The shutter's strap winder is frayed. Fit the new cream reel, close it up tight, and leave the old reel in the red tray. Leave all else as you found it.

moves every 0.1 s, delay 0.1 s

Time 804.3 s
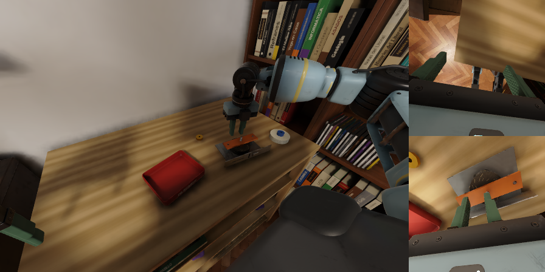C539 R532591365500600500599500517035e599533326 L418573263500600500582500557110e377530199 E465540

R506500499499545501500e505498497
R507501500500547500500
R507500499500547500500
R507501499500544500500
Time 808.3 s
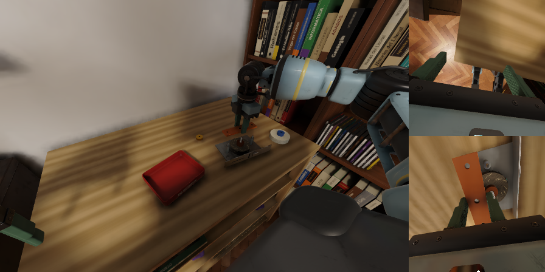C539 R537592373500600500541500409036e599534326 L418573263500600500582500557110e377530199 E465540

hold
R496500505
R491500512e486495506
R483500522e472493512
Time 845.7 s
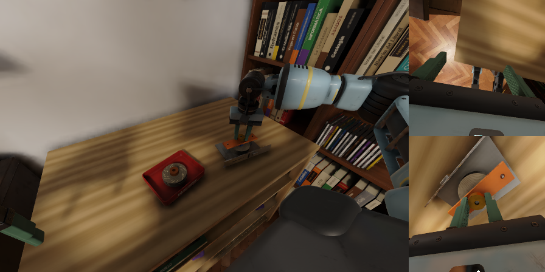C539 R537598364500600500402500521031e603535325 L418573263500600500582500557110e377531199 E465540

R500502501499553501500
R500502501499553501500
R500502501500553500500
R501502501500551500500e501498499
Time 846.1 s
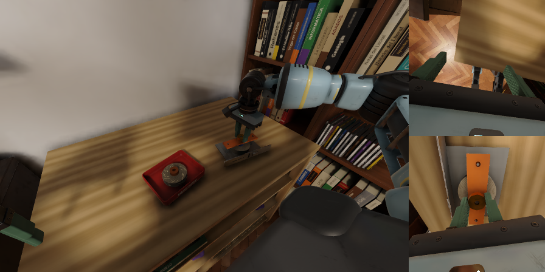C539 R537597364500600500446500584031e603535325 L418573263500600500582500557110e377530199 E465540

R501502501500544501500
R501502501500535500500
R501502501500520500500
hold
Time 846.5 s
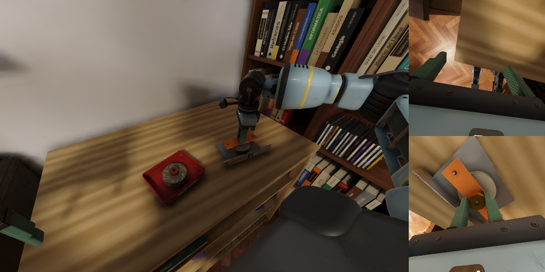C539 R537597365500600500507500600031e603535325 L418573263500600500582500557110e377530199 E465540

R501502500500502500500
hold
hold
R501502500500500500512
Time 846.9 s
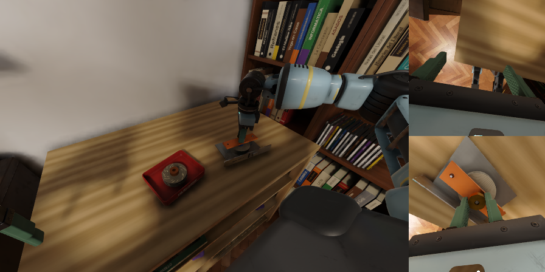C539 R537597364500600500514500599030e603535325 L418573263500600500582500557110e377530199 E465540

hold
hold
hold
R500500500500497500500
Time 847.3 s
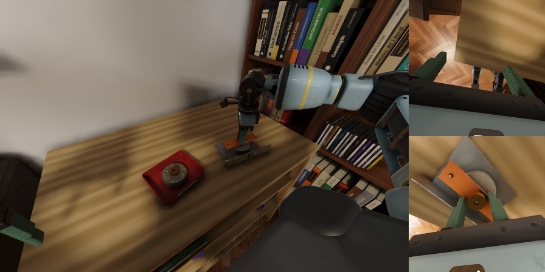C539 R537598364500600500514500599042e603535324 L418573263500600500582500557110e377530199 E465540

R500500500500485500500
R500500500500472500500
R500500500500458500500e499497500
R500500500500449500500
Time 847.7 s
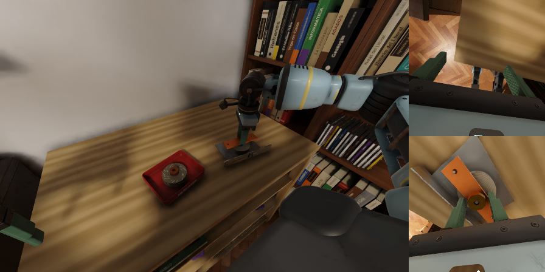C539 R537598364500600500492500600043e603535324 L418573263500600500582500557110e377530199 E465540

R499499500501446500500
R500500501501445499500
R500500500501444499500
R500500500500445500500e501499499
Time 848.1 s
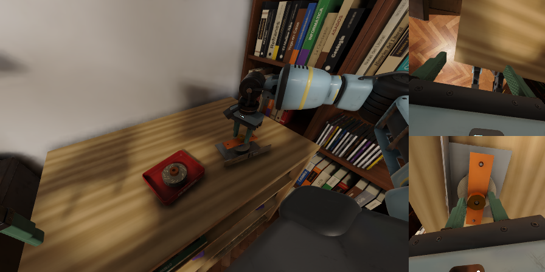C539 R537598365500600500424500565043e603535325 L418573263500600500582500557110e377530199 E465540

R500500500500445500500
R500499500501444500500
R500500500501444500500
R500500500500445499500e499498500
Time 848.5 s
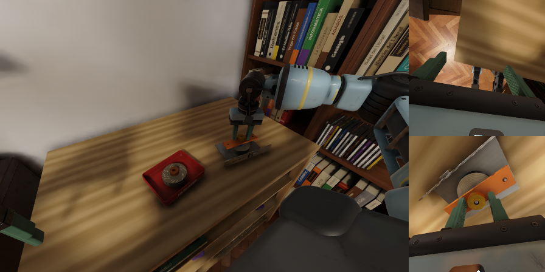C539 R537598364500600500401500487043e603536324 L418573263500600500582500557110e377530199 E465540

R500500500500445499500
R500499500500445500500
R501500500500445500500
R500500500501444500500e499498500
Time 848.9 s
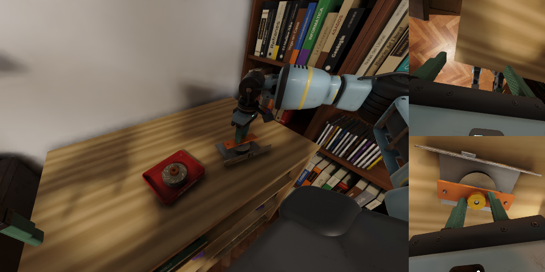C539 R537598364500600500443500418043e603536325 L418573263500600500582500557110e377530199 E465540

R500501500501444500500
R500500500500445500500
R500500500500445500500
R500500500501445500500
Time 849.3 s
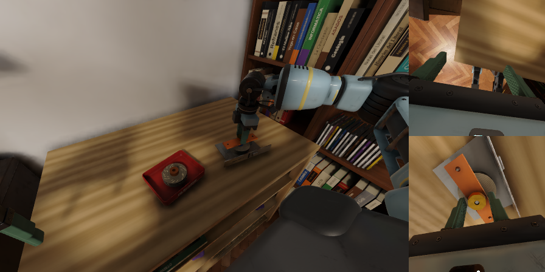C539 R537598365500600500522500402043e603536325 L418573263500600500582500557110e377530199 E465540

R500500500501445499500e499498500
R500500500500444499500
R499499500500444500500
R500500500500445500500
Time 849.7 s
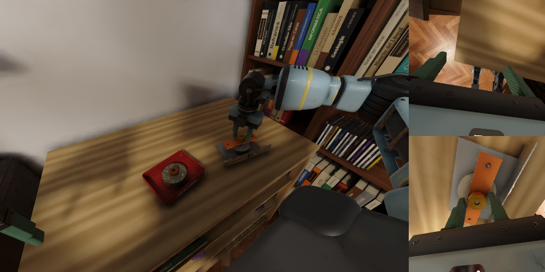C539 R537598365500600500587500450043e603536325 L418573263500600500582500557110e377531199 E465540

R500500500501445500500e500498499
R500500500501446500500
R500499500500453499500
R501500500500464499500
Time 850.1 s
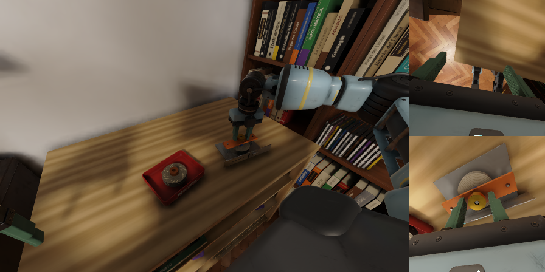C539 R537598365499600500595500530043e603536324 L418573263500600500582500557110e377530199 E465540

R500500501500480500500
R500500500500493500500
hold
hold
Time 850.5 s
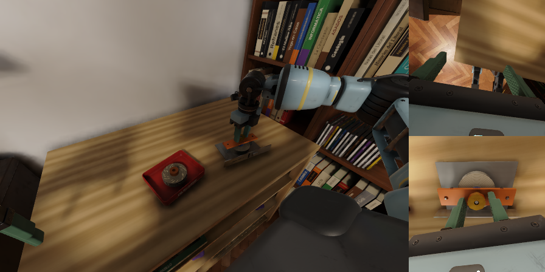C539 R537598365500600500580500560042e603537325 L418573263500600500582500557110e377530199 E465540

R500501500500494500500
R500501500500489500460
R500500500500492500460
R500500500500498500460
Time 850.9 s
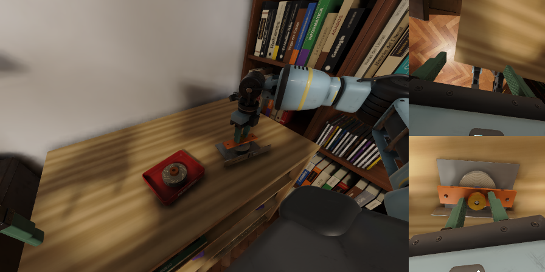C539 R537598364500600500574500567040e603537325 L418573263500600500582500557110e377530199 E465540

hold
R500500500500502500500
R500500500500514500500
R500500500500527500500
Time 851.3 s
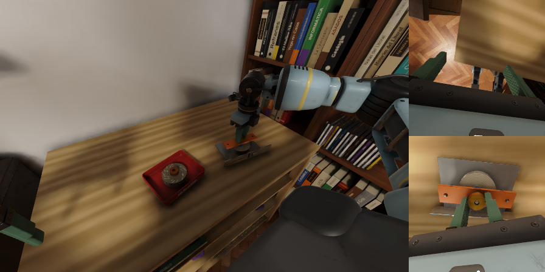C539 R537598364500600500574500568031e603537325 L418573263500600500582500557110e377530199 E465540

R500500500500539500500e500497499
R500500500500548501500
R500500500500552501500
R500500500499553501500
